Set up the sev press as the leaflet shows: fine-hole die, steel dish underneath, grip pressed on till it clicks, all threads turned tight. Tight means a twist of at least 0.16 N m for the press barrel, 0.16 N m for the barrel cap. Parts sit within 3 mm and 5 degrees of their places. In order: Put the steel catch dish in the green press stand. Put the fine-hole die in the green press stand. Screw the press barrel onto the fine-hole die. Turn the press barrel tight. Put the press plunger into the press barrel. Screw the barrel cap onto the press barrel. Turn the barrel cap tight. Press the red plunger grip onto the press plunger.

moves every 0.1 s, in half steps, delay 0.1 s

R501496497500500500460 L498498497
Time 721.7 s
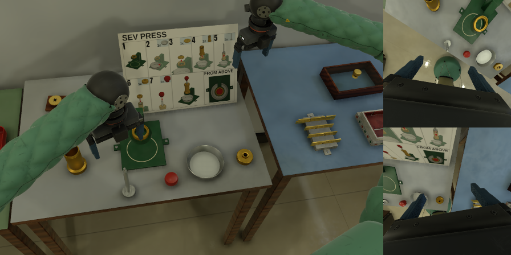C556 R560707458500600500586500551110e678669417 L464701369500600500586500551110e389666270

R499500494500500500460 L495496499500498500500
R497506488499500503460 L488496500500496500500
R493520472498500504460 L465494504500488500500
R486538453495502507460 L439490510500478500500
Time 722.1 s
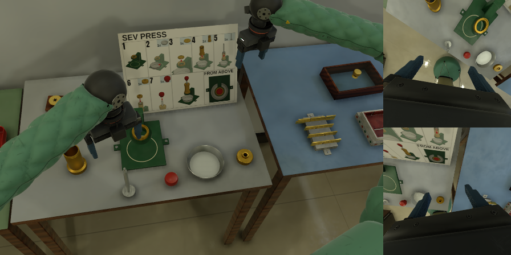C556 R559708456499600499586502551072e679669416 L462701370500600500585500553110e389666270

R480552435494502510460 L416488515502472499500
R479558429494502513500 L406488518502468499500
R478564423494502513500e512528500 L400488519500466500500e495506484
R479564424492502514500e510524501 L404490519499466503500e498502489
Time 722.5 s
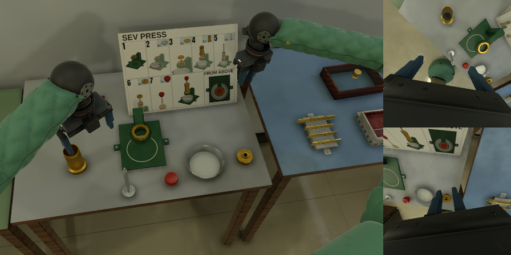C556 R555723441490599495586512549025e684676416 L441699374501600500568500573110e387668263

R480562426492502514500 L412494517501468502500e497506495
R480562426492502514500 L418500518501470502500e497508499
R479562424491502512500 L436508514501476502500
R480564426493502511500 L460514507500484500500
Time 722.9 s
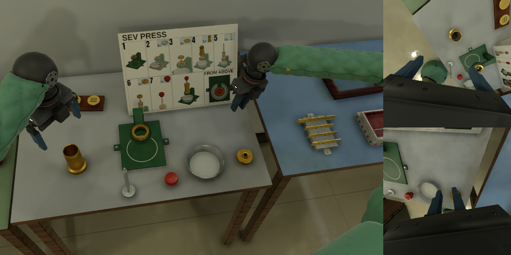C556 R551735427481598490586521547025e686680415 L425699378500600500552500585110e386668260

R480562430494502513500 L480512502500492500500
R481558432494502513500 L495504499
R483556440495502512500e492522507
R483554447494502510500 L501498497
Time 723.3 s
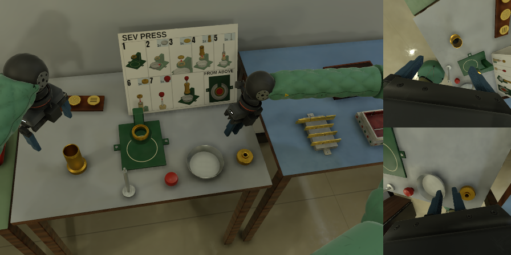C556 R546749411473595485584531545025e687687416 L421701379500600500547500588110e386670259

R484544461495502507500
R488532475
R495518487499500503500
R498508492
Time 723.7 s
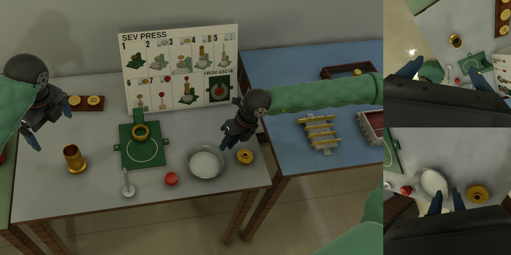C556 R543759404468593483583536543025e686691417 L421701379500600500548500588110e386670259

hold
hold
hold
R500498500
hold
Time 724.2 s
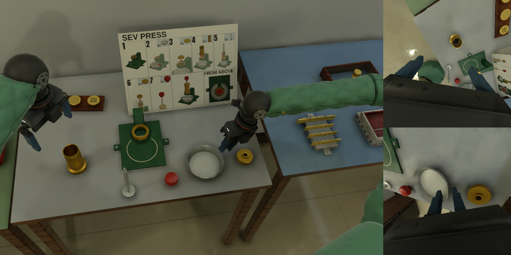C556 R543759404468593483583536543025e686692417 L421701379500600500548500588110e386670259

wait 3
R501496497
R501494497 L502494496
hold
R501496497
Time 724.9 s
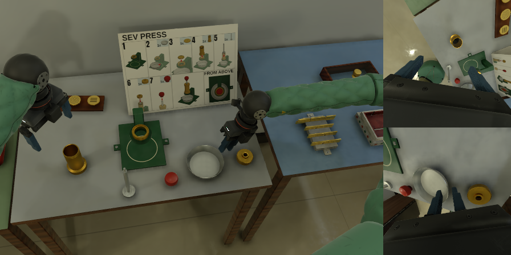C556 R543759404468593483583536543025e686692417 L421701378500600500548500588110e386670259

hold
hold
R501500497
R498506497
R494516494
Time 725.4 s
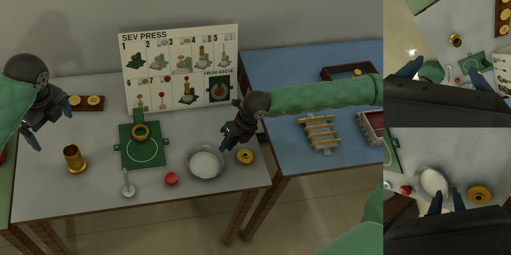C556 R543759404468593483583536543025e686692417 L421701378500600500548500588110e386670259

R490526492
R488532491
R488532491e474508515
R491526493
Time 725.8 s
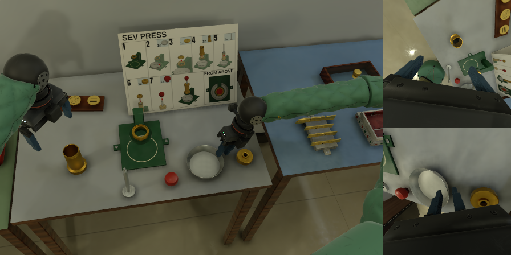C556 R541766402468593483583536543025e683694419 L421701378500600500548500588110e386670259

R495516496
R498506497
R498500497
R499498498
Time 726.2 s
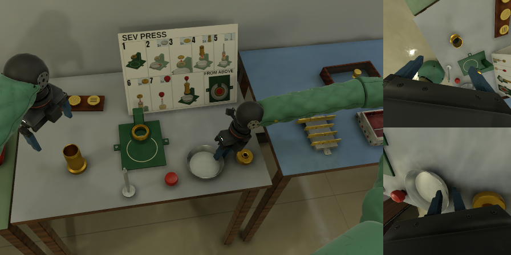C556 R540769402468593483583536543025e681694420 L421701378500600500548500588110e386670259

hold
L501498497
hold
R501498497500500500476
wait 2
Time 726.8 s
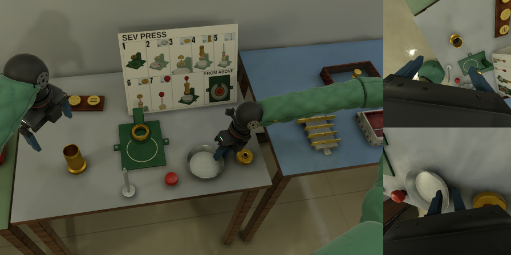C556 R540769402468593483583536543023e681695420 L421701378500600500548500588110e385670259

hold
hold
hold
R500492500
R498484501
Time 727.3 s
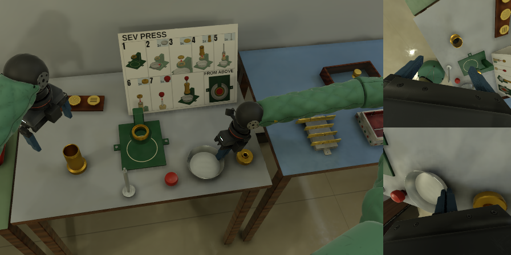C556 R540769402468593483583536543003e681695420 L421701378500600500548500588110e385670259

R489468502500502500500
R476456507500504500500
R449460516500510500500e449476523
R426476525498514501500e421480532
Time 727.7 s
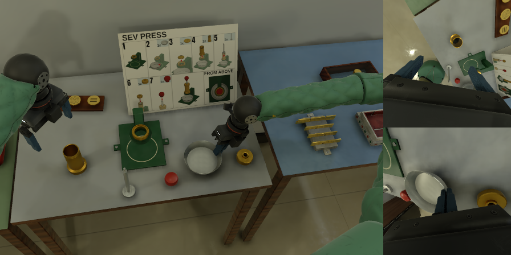C556 R535763403468593484584536541003e679692421 L421701378500600500548500588110e385670259

R410488529501516502500e410490536
R404494531501518502500e403494536
R406496530501518502500e400492531
R405496528501516502500
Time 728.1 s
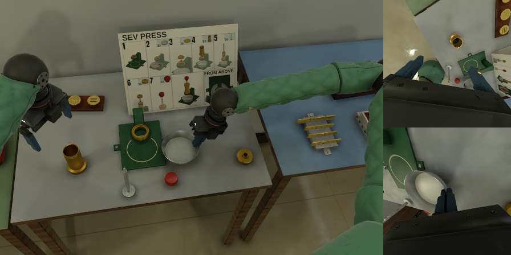C556 R513761411466593489589536528003e656687429 L421701378500600500548500588110e386670259

R405500516501514502500
R405504504501510502500
R410506497501508502500e401502516
R423508492e414500511
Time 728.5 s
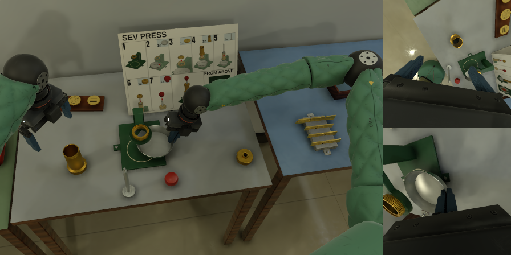C556 R495762413465593491591536521003e640687433 L421701378500600500548500588110e386670259

R456508491501502502500e441510507
R483510494
R499506498
hold
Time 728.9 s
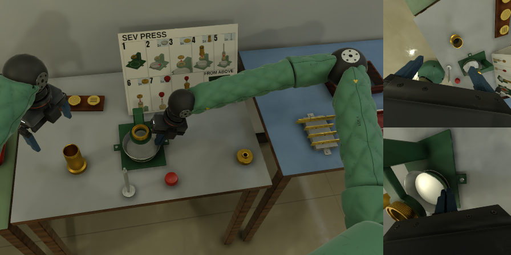C556 R486765412465593492591536520003e628687434 L421701378500600500548500588110e386670259

hold
hold
hold
hold
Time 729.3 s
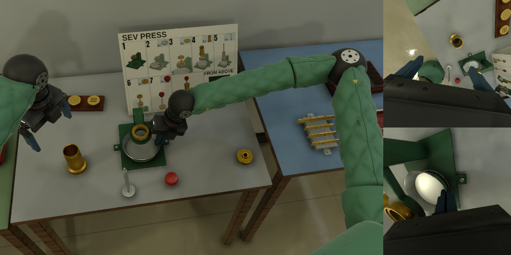C556 R486765411465593492591536520003e628687434 L421701378500600500548500588110e385670259

hold
hold
hold
R504496500
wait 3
R503498501
R501500502
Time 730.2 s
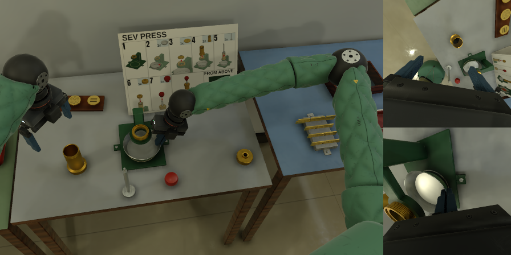C556 R486765412465593492591536520003e628687434 L421701378500600500548500588110e386670259

R501504502
R500506500
R500506500
R502506499
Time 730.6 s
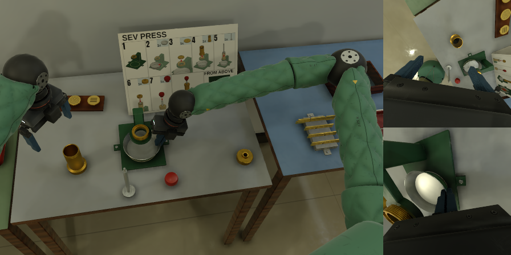C556 R486766412465593492591536520003e628688434 L421701378500600500548500588110e386670259

R502504499
hold
R502500499
hold
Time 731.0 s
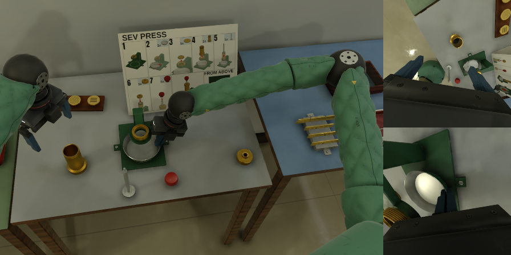C556 R486767412464593492591536520003e628689434 L421701378500600500548500588110e386670259

hold
R502500499500502500520
hold
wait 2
R503496498
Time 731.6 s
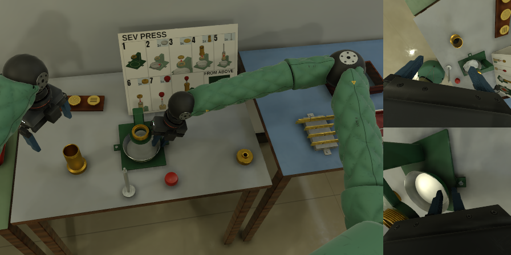C556 R486768412465593492591536519023e628689434 L421701378500600500548500588110e386670259

R506492499
R507484500
R511474503
R517468502
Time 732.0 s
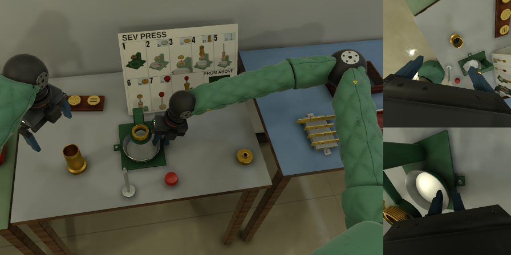C556 R487765412465593492591536519023e629688434 L421701378500600500548500588110e386670259

R524464505
R526470505
R525478504e517494497
R517486502
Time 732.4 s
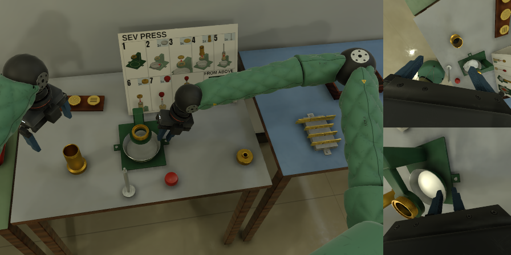C556 R491760413464593492591536519023e634686433 L421701378500600500548500588110e386670259

R510492501
R504496500
hold
hold
R507492500500498500540 L501500506501500502460
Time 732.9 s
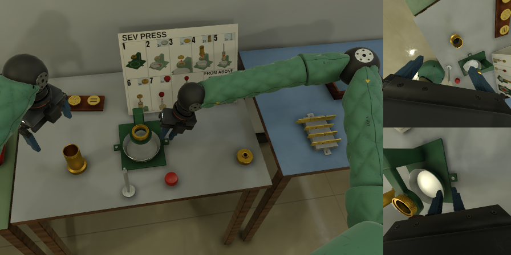C556 R493759414465593492591536519023e636685433 L421701378500600500548500588110e386670259

R515486498500498500540 L499506514501500502460
R539482496502496496540 L498522536500500500462
R567480491502494492540 L492536558
R591484489502492487535e556490488 L491546572e513516574
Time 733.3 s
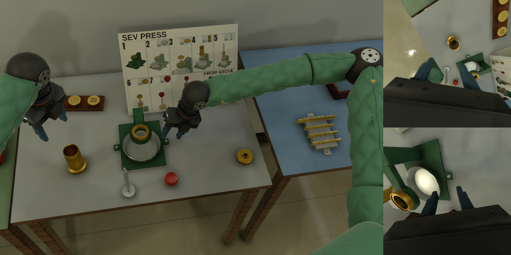C556 R499756413467594493591534522056e640684432 L420705384500600500548500588064e386671263

R605490485503488485500e563490484 L489550580e515516577
R610494482504486484500e566494482 L489550580e519520579
R613498480506486483500e570498480 L488552579e520524578
R616500481506486483500e572500476 L487554582e523526584
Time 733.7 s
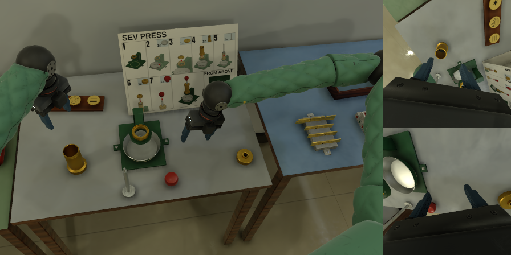C556 R521755410478597493592523531081e655681429 L416716401500600499547500588064e389673276

R613500480506488483500e569502476 L487550582e526526584
R612502481506488483500e568506474 L486552580e529530585
R607506484506486483500e565510473 L486550580e532532583
R598508485507488484500e558512473 L486552580e536534585
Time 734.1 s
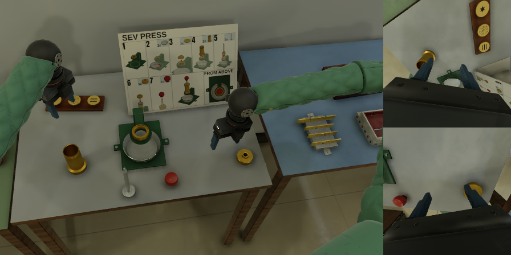C556 R545756406490599496591511541081e673681422 L413728419500600499548500588064e393678292

R589512485505490485500e550514475 L485552581e542534587
R561518490503492489500 L485552578e545536589
R535518493503494494500 L485552578e550540589
R513512495 L485552574e552540585
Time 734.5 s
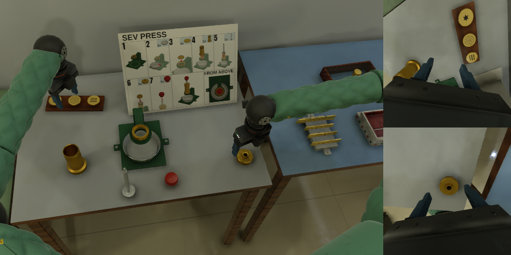C556 R562759404498600499588502547081e686683416 L410740437500600499548501588064e401684309

R504502495501500497500 L487550568e555542582
R501498497 L489550560e555540574
L490546550
L492536535
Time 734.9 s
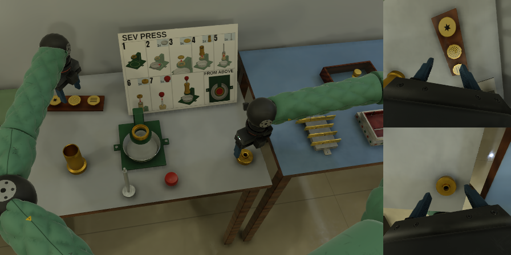C556 R563761404500600500588500548081e687684416 L407754454500600499548500588064e413692326

L497526518
L498512504
L499502498
hold
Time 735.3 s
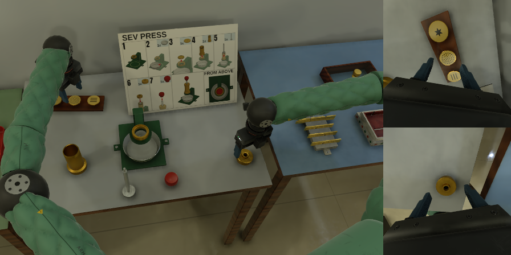C556 R563761404500600500588500548081e687684416 L407758456500600500548500588064e415695329

hold
L499498498
hold
hold
hold
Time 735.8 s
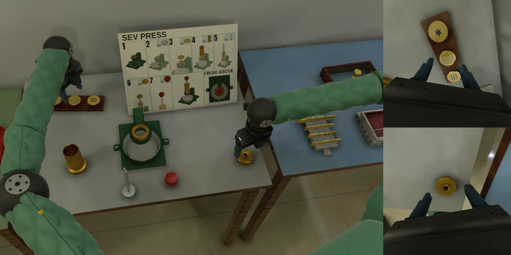C556 R563761404500600500588500548081e687684416 L407758457500600500548500588064e415695329

hold
L500496496
R497496495
L498496497
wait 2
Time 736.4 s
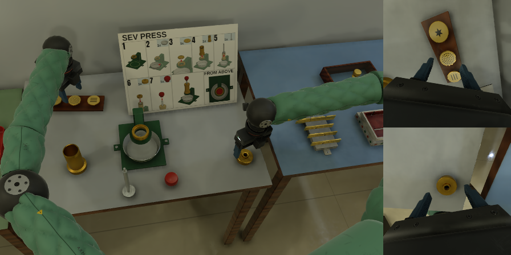C556 R563760404500600500588500548081e686684416 L407758456500600500548500588064e415695329

R499498498
hold
L501500497
L499506498
L499522498
L497534499
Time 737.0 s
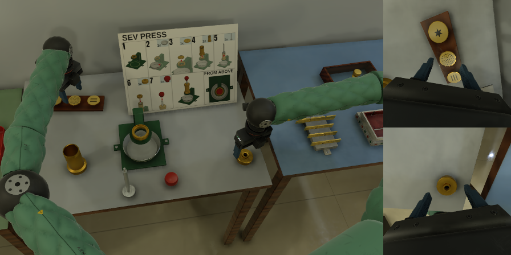C556 R563761404500600500588500548081e686684416 L406759457500600500548500588064e415696329

L497534499
L499526498
L501512497
L501502497
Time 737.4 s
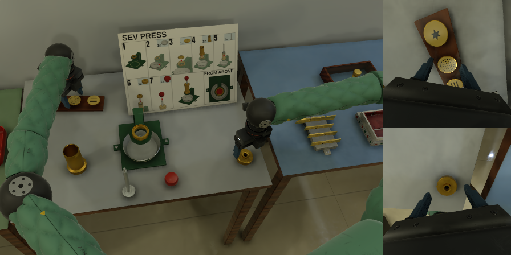C556 R563761404500600500588500548081e686684416 L406767457500600500548500588064e415700330

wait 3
L501498497500500500460
L500498496500500500460
L500498496500500500460
hold
L501496497
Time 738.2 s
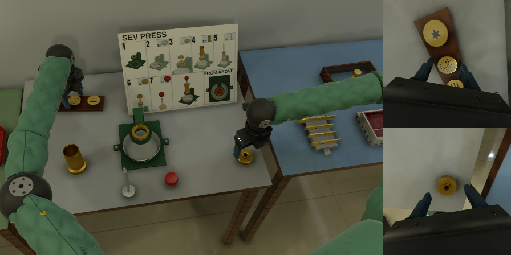C556 R563761404500600500588500548081e686684416 L406767457500600500548500588064e415700330

hold
L499496498502500499460
L499496498502500499490
L500496496500500500490
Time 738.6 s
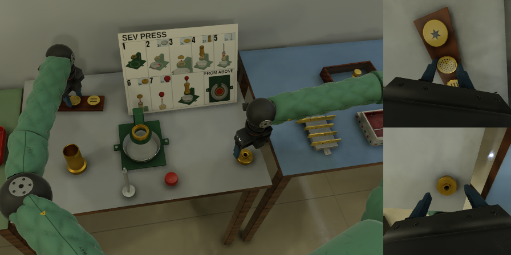C556 R563761404500600500588500548081e686684416 L406767457500600500548500588045e415700330

L501496497500500500490
hold
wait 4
L500492496
L503484494
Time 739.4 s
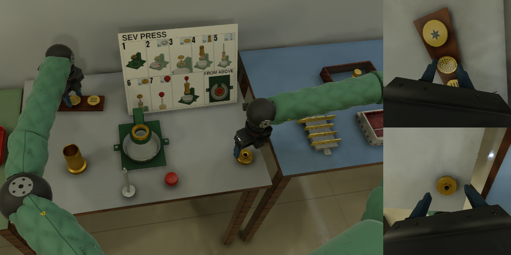C556 R563761404500600500588500548081e686684416 L406767457500600500548500588045e415700330

L514468487500504500500e508488509
L525452479500508500500
L541444467500510500500
L557452455500512500500
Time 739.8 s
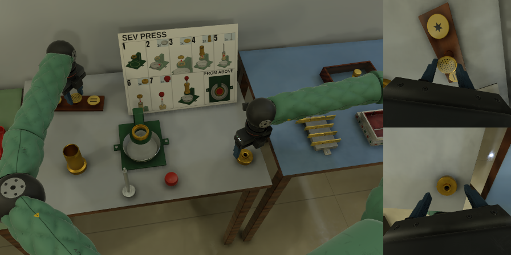C556 R563761404500600500588500548081e686684416 L410759454500600500551500586045e413696327

L569454448500514500500e479482473
L576460444499514498500e482480473
R499496498 L579464440499514498500e484482477
L582464438499514498500e485488479
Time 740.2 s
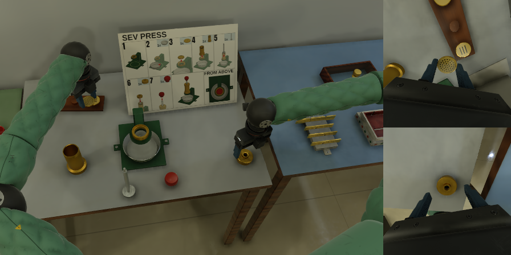C556 R563761404500600500588500548081e686684416 L426751443499600500560500580045e406690318

L582466438499514498500e488488479
L584464437499516498500e491488484
L585464436499516498500e493486483
L585464436499514498500
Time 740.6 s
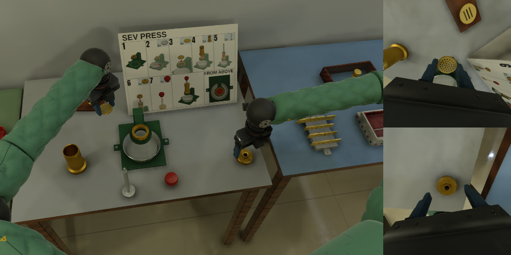C556 R563760404500600500588500548081e686684416 L444744430499600501568500573045e402685310

L584466437499514498500
L580468439499514498500
L573472446499514498500e503488501
L569476448497514499500
